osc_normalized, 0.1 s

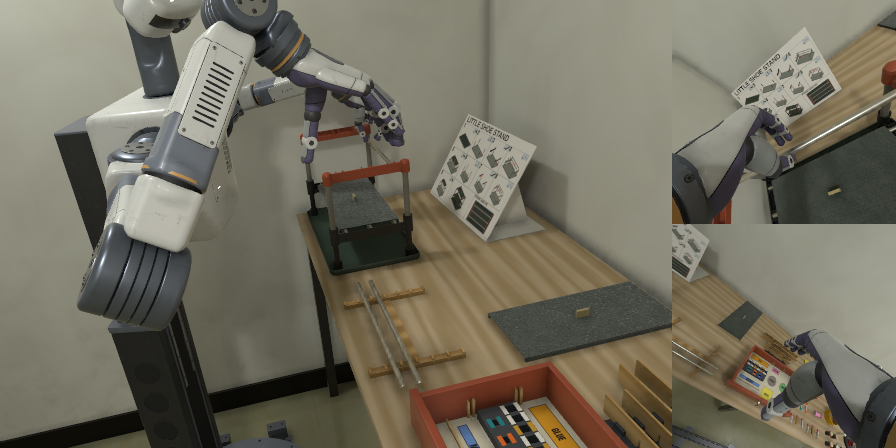R 411 -325 1354, 5 3 -100, 95 29 6, 96, tips 15 -12 123, 21 106 124, 4 106 125, -13 107 122, -28 104 102. L 425 535 1109, 2 -2 -100, -96 -28 -1, 20, tips 15 -29 125, 24 -64 126, 6 -64 125, -10 -41 59, -22 -40 54. Base. Camera 453 -1037 1572, -9 90 -42, 99 5 -11

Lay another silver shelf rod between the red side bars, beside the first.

[0.000, 0.000, 0.000, 0.000, 0.000, 0.000, -1.00, 0.000, 0.000, 0.000, 0.000, 0.000, 0.000, 0.000, 0.000, 0.000, 0.000, 0.000, 0.000, 0.000, 0.000, 0.000, 0.010, -0.054, 0.081, 0.003, 0.015, 0.008, 0.58, 0.000, 0.000, 0.000, -0.001, 0.006, -0.006, 0.000, 0.000, 0.000, 0.000, 0.003, 0.012, 0.002, 0.008, 0.009, 0.000, 0.000, 0.000]
